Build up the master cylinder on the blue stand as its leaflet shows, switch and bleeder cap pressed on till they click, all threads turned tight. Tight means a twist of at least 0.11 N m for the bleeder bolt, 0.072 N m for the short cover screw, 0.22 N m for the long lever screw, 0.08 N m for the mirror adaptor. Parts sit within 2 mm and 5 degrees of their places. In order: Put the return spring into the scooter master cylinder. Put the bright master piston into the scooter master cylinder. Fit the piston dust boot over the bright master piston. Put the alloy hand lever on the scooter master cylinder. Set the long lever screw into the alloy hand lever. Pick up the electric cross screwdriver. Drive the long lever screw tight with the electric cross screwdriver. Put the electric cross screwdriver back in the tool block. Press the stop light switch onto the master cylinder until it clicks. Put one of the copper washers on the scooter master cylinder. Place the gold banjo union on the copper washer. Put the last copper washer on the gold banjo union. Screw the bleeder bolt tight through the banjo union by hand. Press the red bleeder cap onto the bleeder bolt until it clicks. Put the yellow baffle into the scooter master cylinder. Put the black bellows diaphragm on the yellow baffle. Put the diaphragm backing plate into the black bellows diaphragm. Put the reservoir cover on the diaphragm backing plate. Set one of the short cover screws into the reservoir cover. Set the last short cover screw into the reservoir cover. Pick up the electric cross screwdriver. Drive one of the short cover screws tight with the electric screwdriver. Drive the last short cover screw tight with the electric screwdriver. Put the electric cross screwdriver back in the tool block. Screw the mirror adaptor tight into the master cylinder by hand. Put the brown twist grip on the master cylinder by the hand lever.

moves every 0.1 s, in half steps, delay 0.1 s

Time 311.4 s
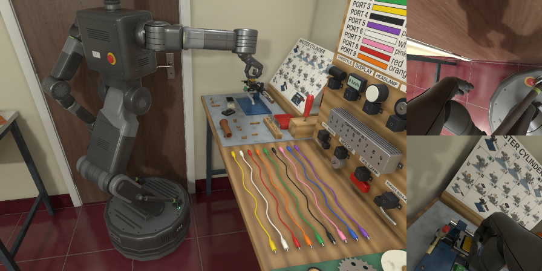C531 R567625599498600500599502513000t517538606i519552608m507545563r490542556l478541551e539557519 L349734570538583459570445454096t515512623i521394624m504394625r487393622l472396602e328612544

hold
R500500504
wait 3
R500500504503506496500
R500502504506510495500
R499508503504510496500
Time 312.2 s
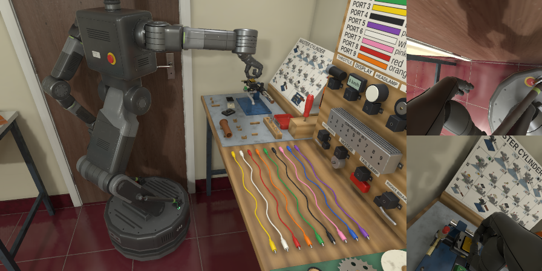C531 R567626599500600502600500510000t517538606i519552608m507545563r490542556l478541551e539557520 L349734570538583459570445454096t515512623i521394624m504394625r487393622l472396602e328612544

R501512502
R501516502
R502514504
R501510502
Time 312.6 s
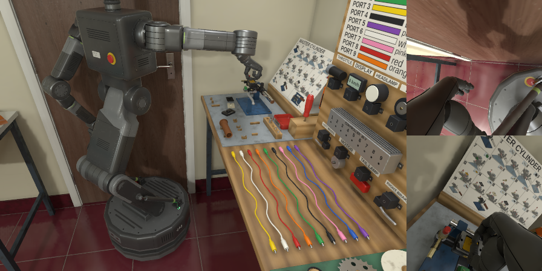C531 R567628599501600502600499507000t517538606i519552608m507545563r490542556l478541551e538558520 L349734570538583459570445454096t515512623i521394624m504394625r487393622l472396602e328612544

hold
R499500503
hold
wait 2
Rt500503499i501496497r500501500
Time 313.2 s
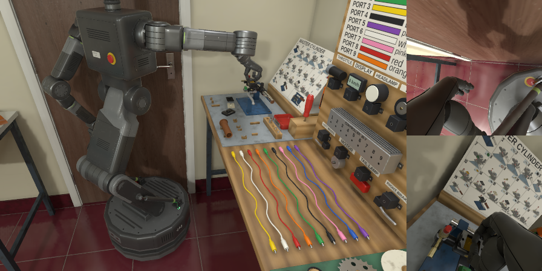C531 R567629599501600502600499507000t517538606i519552608m507545563r490542556l478541551e538559520 L349734570538583459570445454096t515512623i521394624m504394625r487393622l472396602e328612544

Rt500501500i500499499
Rt500499500i500501500r500499500
Rt500498500i500502500r500499500
Rt500497500i500503501
Rt500494501i499508500m500499505r500499502l500500503
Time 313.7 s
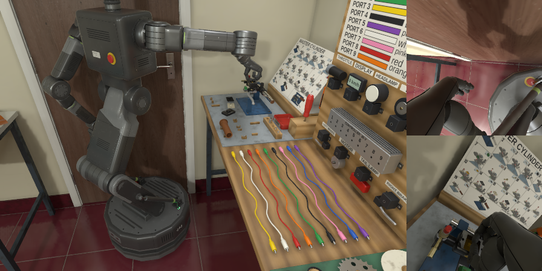C531 R567629599501600502600499507000t517536606i519553608m507545562r490542556l478541551e538559520 L349734570538583459570445454096t515512623i521394624m504394625r487393622l472396602e328612544

Rt500497500m500498507r500499506l500499503
Rm499499508l501498506
R501498502m499500506
R501492502m500500504r500500502l500500503
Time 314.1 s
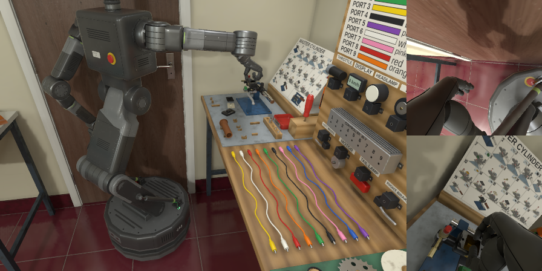C531 R567629599501600502600499507004t517533606i518560608m506543570r490541562l479540556e538559520 L349734570538583459570445454096t515512623i521394624m504394625r487393622l472396602e328612544

R499484503r500500502l500500502
R499472503m500500502r500500502l500500502
R499464503r500500502e502480495
R499464503r500500502
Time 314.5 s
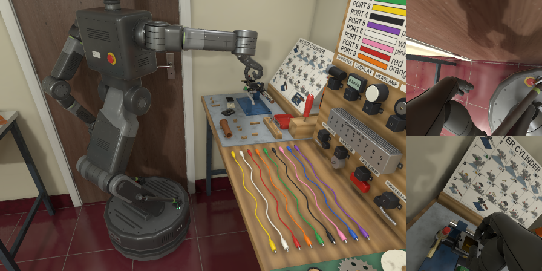C531 R567625599501600503600499507004t517533606i518561608m506543574r490541564l478539559e539557519 L349734570538583459570445455096t515512623i521394624m504394625r487393622l472396602e328612544

R499472503
R499482503
hold
hold
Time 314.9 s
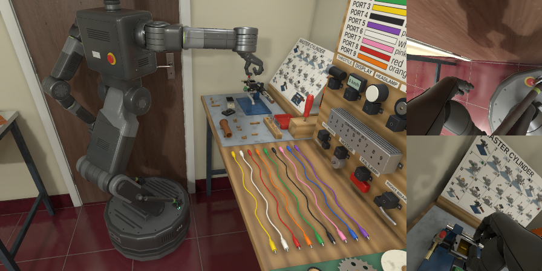C531 R567620599501600502600499507004t517533606i518561608m506543574r490541566l478539559e539555519 L349734570538583459570445454096t515512623i521394624m504394625r487393622l472396602e328612544

hold
R473504504500496500500i500501500
R443508506500492500500
R416522511498486501500
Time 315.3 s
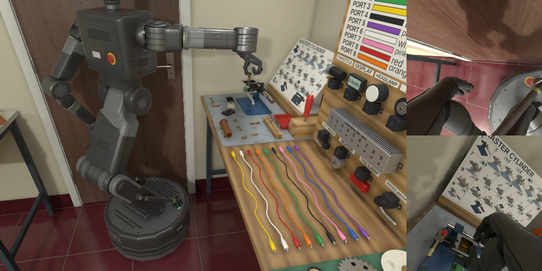C531 R562621599501600503599499510005t517533606i518561608m506543574r490541566l478539559e539555518 L349734570538583459570445455096t515512623i521394624m504394625r487393622l472396602e328612544

R407538515498480501500
R406558522498474501500e497520521
R416570524497472499500e496524531
R431578528497472499500
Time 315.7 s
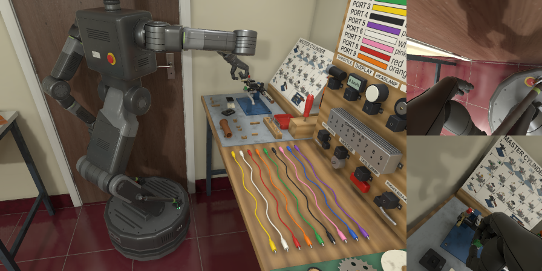C531 R545631602501600502597499525005t517533606i518562608m506543574r490541566l478539559e538559522 L349734570538583459570445455096t515512623i521394624m504394625r487393622l472396602e328612544

R448580526498474501500
R471574523498480501500
R487564520498484501500
R501548515498490501500
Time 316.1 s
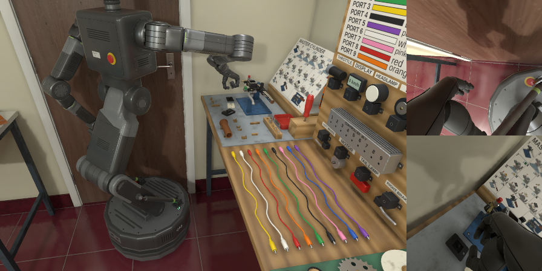C531 R537645606501600500592500539005t517533606i518562608m506543574r490541566l478539559e537566528 L349734570538583459570445454096t515512623i521394624m504394625r487393622l472396602e328612544

R505532511500494500500
R505516506
hold
R502500504
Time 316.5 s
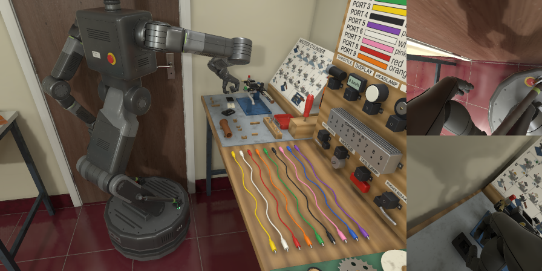C531 R538650608501600500591500542005t517533606i518562608m506543574r490541566l478539559e536568529 L349734570538583459570445455096t515512623i521394624m504394625r487393622l472396602e328612544

R501500502
hold
R501508502e500496504
R501524502
R501532502
R501532502
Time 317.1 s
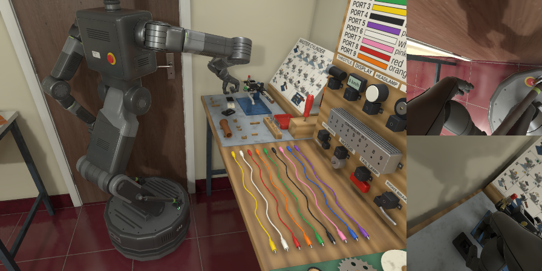C531 R538653608501600500591499542005t517533606i518562608m506543574r490541566l478539559e535569530 L349734570538583459570445455096t515512623i521394624m504394625r487393622l472396602e328612544

R501524502
R501518502501498502500
R501512502
R501506502500500500500
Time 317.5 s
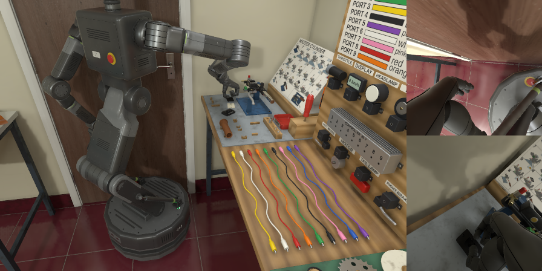C531 R538657608500600500591500542005t517533606i518562608m506543574r490541566l478539559e535571530 L349734570538583459570445455096t515512623i521394624m504394625r487393622l472396602e328612544

R499502503
hold
hold
Rt500502500i500497500
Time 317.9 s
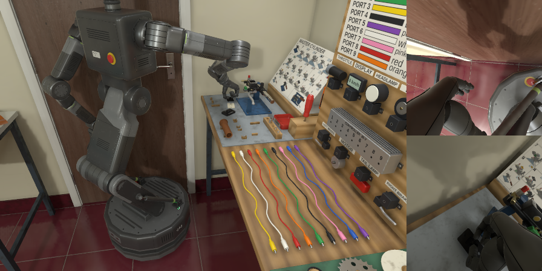C531 R538658608500600500591500542005t517533606i518562608m506543574r490541566l478539559e535572530 L349734570538583459570445455096t515512623i521394624m504394625r487393622l472396602e328612544

Rt500505500i500495500
hold
Ri500495500
Ri500495500
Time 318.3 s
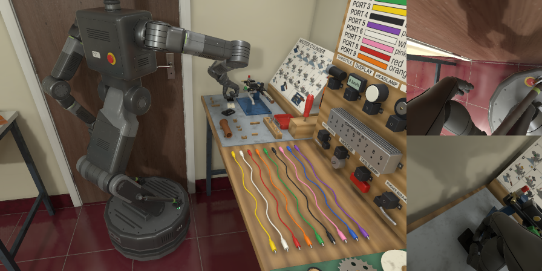C531 R538658608500600500591500542000t517538606i518557608m506543574r490541566l478539559e535572530 L349734570538583459570445455096t515512623i521394624m504394625r487393622l472396602e328612544

Ri501495500
R503500501t500497500i500499499
Rt501500499i501498498m500500499r500500499
Rt501504498i501495497m500500497r500500497l501500497
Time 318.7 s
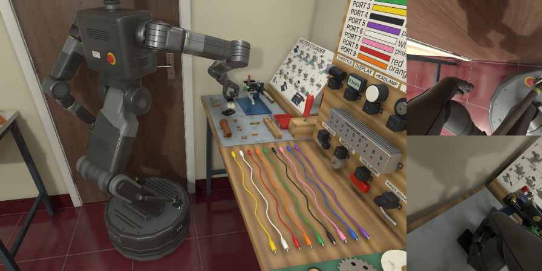C531 R538658607500600500591500542000t517536606i519554607m506543574r490541566l478539559e535572530 L349734570538583459570445455096t515512623i521394624m504394625r487393622l472396602e328612544

Rt501505498i501495498
Rt500504498m500500497r500500497
Rt500503499i500497499m500500497r500500497l500500498
R499500503t500502499i500498499m500500497l500500498
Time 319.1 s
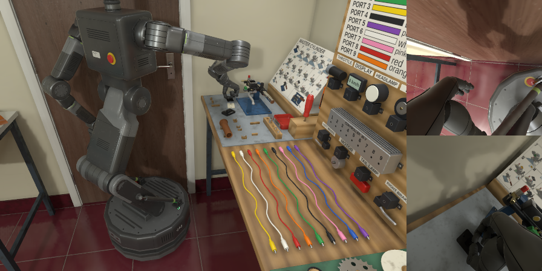C531 R538658607500600500591500542000t518536606i519553608m506543570r490540562l479539556e535572530 L349734570538583459570445455096t515512623i521394624m504394625r487393622l472396602e328612544

Rm500500497r500501498l500501498
Rm500500499
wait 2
R501486502
R500470500
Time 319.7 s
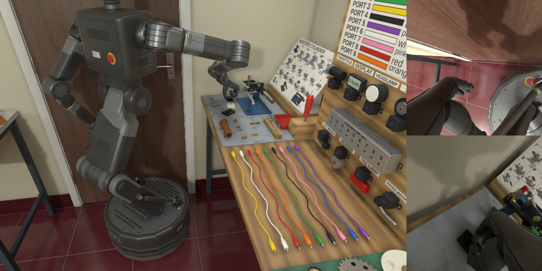C531 R538658608500600500591500542000t517536606i519553608m506544568r490541560l479540554e535572530 L349734570538583459570445455096t515512623i521394624m504394625r487393622l472396602e328612544

R497452495
R493442490502498499500e511468477
R505422484503496496500e513456464
R523406479503496496500e513450451
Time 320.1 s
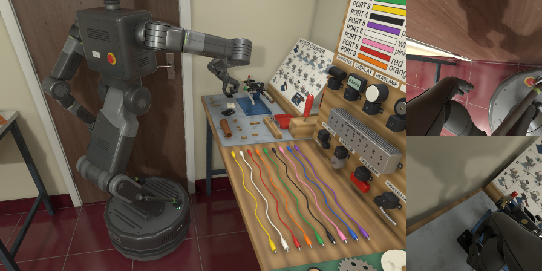C531 R537648606501600501590499543000t517536606i519553608m506544568r490541560l479540554e537566525 L349734570538583459570445455096t515512623i521394624m504394625r487393622l472396602e328612544

R545402478503496496500e512450438
R561410479503496496500e507454443
R576422482504494496500t500503499
R585438487504494496500
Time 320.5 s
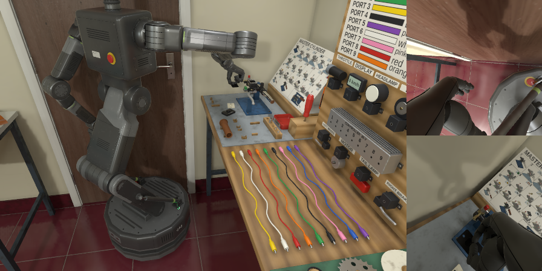C531 R545632602503600503589495545000t517536606i519553608m506544568r490541560l479540554e539558517 L349734570538583459570445454096t515512623i521394624m504394625r487393622l472396602e328612544

R589460489
R583482492501498497500
R564500497501498497500
R543506501
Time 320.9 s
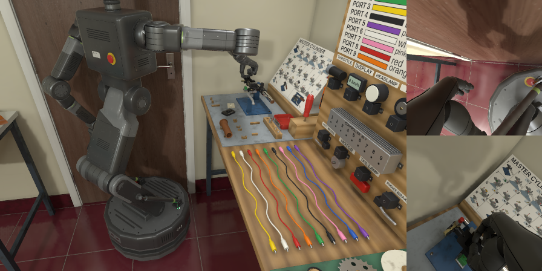C531 R563623599506600506588492547000t517537606i519553608m506544568r490541560l479540554e539555509 L349734570538583459570445455096t515512623i521394624m504394625r487393622l472396602e328612544

R521504503
R508500503
R501500502502500499500
R499500503
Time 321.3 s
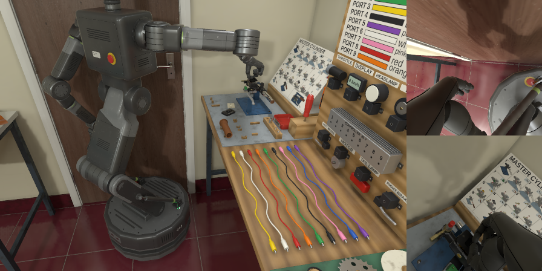C531 R567624599506600506587492548000t517537606i519553608m506544568r490541560l479540554e539555509 L349734570538583459570445454096t515512623i521394624m504394625r487393622l472396602e328612544

hold
hold
hold
R499506503501502497500
R498512501503504496500
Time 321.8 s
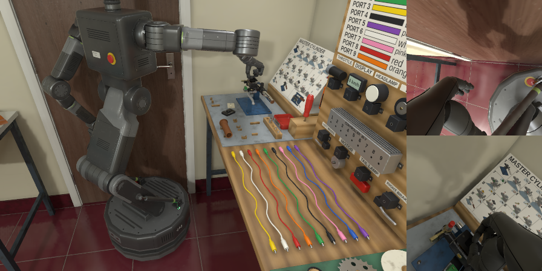C531 R567624599506600507587491548000t517537606i519553608m506544568r490541560l479540554e539555509 L349734570538583459570445455096t515512623i521394624m504394625r487393622l472396602e328612544

R496516502
R499514503
R500508504
hold
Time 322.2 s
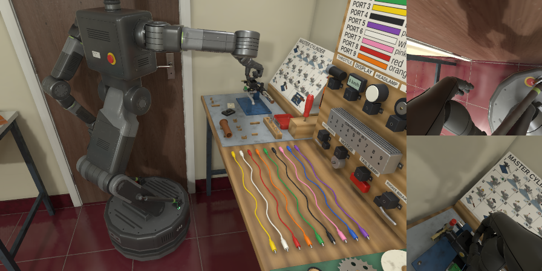C531 R567627599508599508588489546000t517537606i519553608m506544568r490541560l479540554e538557509 L349734570538583459570445454096t515512623i521394624m504394625r487393622l472396602e328612544

R499500503
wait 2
Rt500501499i500498499
Rt500499500i500499500
Ri500501500
Rt500498500i500502500
Rt500497500i500503500
Rt500497500i499506500m500500502r500500502l500500502
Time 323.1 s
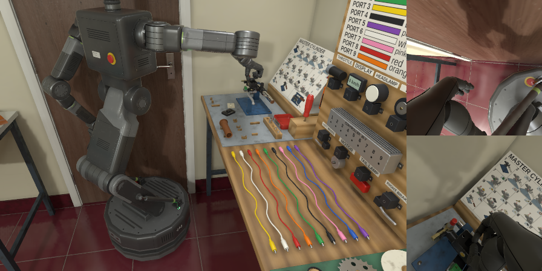C531 R567627599508599508588489546000t517536606i519555608m506544568r490541560l479540554e538557509 L349734570538583459570445454096t515512623i521394624m504394625r487393622l472396602e328612544

Rt500499500m500499503r500500503
Rm500499504l500500503
R499496503r500500502
R499488503m500500502r500500502l500500502e501488502
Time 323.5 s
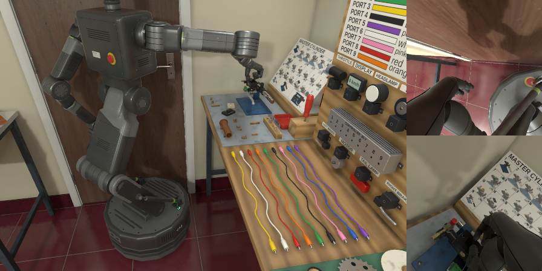C531 R567627599508599508588489546002t517534606i518560608m506542571r490541563l478540557e538557509 L349734570538583459570445454096t515512623i521394624m504394625r487393622l472396602e328612544

R499476503m500501502
R500466504r500500502l500499501
R499464503r500499501
R501466502r500499501
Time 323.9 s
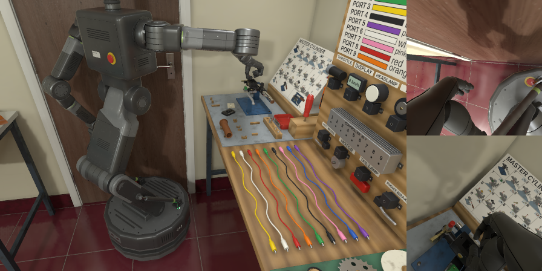C531 R567623599508599508588489546003t517534606i518560608m506543573r490541565l478540559e539554508 L349734570538583459570445455096t515512623i521394624m504394625r487393622l472396602e328612544

R501476502m500500501l501499501
hold
hold
hold
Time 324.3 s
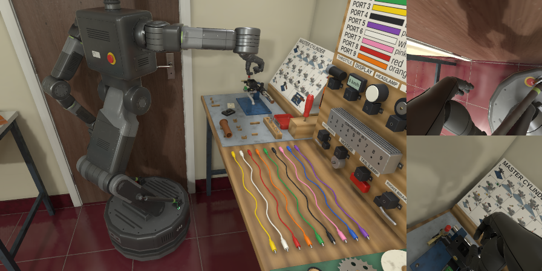C531 R567619599508599508588489546003t517534606i518560608m506543574r490540566l479539560e539553508 L349734570538583459570445454096t515512623i521394624m504394625r487393622l472396602e328612544

R474510497500502500500t501497500i500503499
R445522489498502501500t500495501i499504500
R419538480497504504500
R411548478496508504500t500498500i500502500
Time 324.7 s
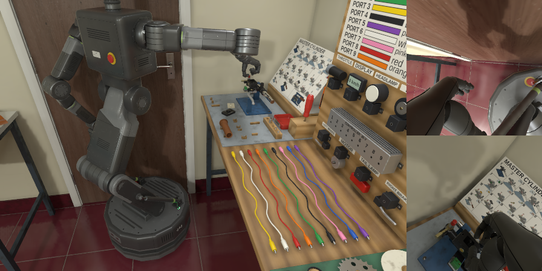C531 R559623597507599507589490545009t517530607i518564608m506543574r490540566l479539560e538555506 L349734570538583459570445454096t515512623i521394624m504394625r487393622l472396602e328612544

R409560474495510507500e500518509
R413568474493510508500
R427574474493510508500
R441578476492510506500
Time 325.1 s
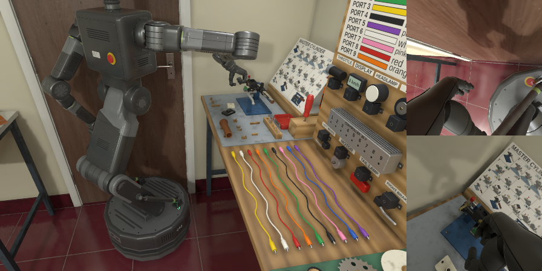C531 R542635591503600503592496539009t517530606i518565608m506543574r490540566l479539560e538560509 L349734570538583459570445455096t515512623i521394624m504394625r487393622l472396602e328612544

R464572482494508505500
R483564488496506504500
R499548494
R505534497498502501500e499508507
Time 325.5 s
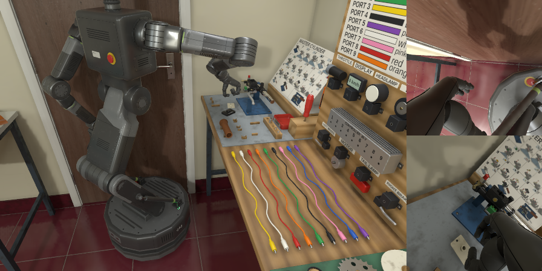C531 R537648588500600500594500535009t517530606i518565608m506543574r490540566l479539560e537566512 L349734570538583459570445455096t515512623i521394624m504394625r487393622l472396602e328612544

R506518499
hold
hold
hold
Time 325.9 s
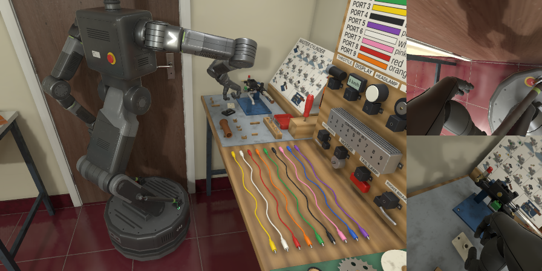C531 R538651587500600500594500535009t517530606i518565608m506543574r490540566l479539560e537566513 L349734570538583459570445454096t515512623i521394624m504394625r487393622l472396602e328612544

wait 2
R499514503
R501528502
R501534502
R501526502
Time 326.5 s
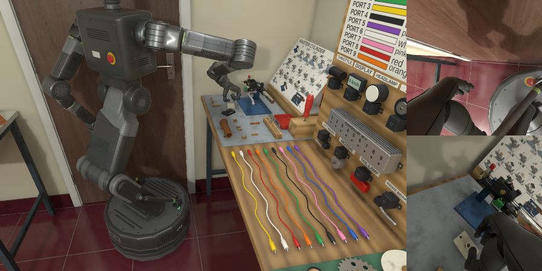C531 R538655587500600500594500535009t517530606i518565608m506543574r490540566l479539560e537568514 L349734570538583459570445455096t515512623i521394624m504394625r487393622l472396602e328612544

R499520503
R498516501
hold
hold
